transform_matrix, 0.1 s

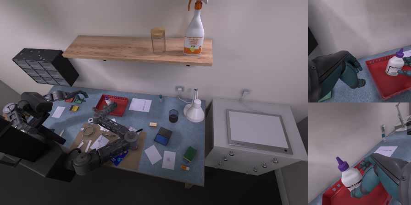R 567 -30 89, 63 56 -53, 67 -74 1, 73, tips 15 2 124, 21 91 126, 4 91 125, -12 91 122. L 522 184 145, 9 -47 -88, -99 -14 -3, 29, tips 15 -25 125, 21 -69 125, 4 -69 125, -12 -69 122. Base. Camera 32 -795 1181, 51 28 -82, 36 -93 -10
right matrix: 0.387 0.669 0.634 0.567 0.365 -0.743 0.561 -0.030 0.847 0.014 -0.532 0.089; gripper: 0.073; thumb: 0.015 0.002 0.124; index: 0.021 0.091 0.126; middle: 0.004 0.091 0.125; ring: -0.012 0.091 0.122
left matrix: 0.110 -0.990 0.089 0.522 -0.869 -0.139 -0.475 0.184 0.482 -0.025 -0.876 0.145; gripper: 0.029; thumb: 0.015 -0.025 0.125; index: 0.021 -0.069 0.125; middle: 0.004 -0.069 0.125; ring: -0.012 -0.069 0.122
base: 0.000 0.000 0.000

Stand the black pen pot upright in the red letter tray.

right matrix: 0.388 0.669 0.634 0.549 0.365 -0.743 0.561 -0.046 0.846 0.014 -0.532 0.095; gripper: 0.076; thumb: 0.015 -0.001 0.124; index: 0.021 0.094 0.126; middle: 0.004 0.094 0.125; ring: -0.012 0.094 0.122
left matrix: 0.110 -0.990 0.089 0.521 -0.869 -0.139 -0.475 0.184 0.482 -0.025 -0.876 0.145; gripper: 0.028
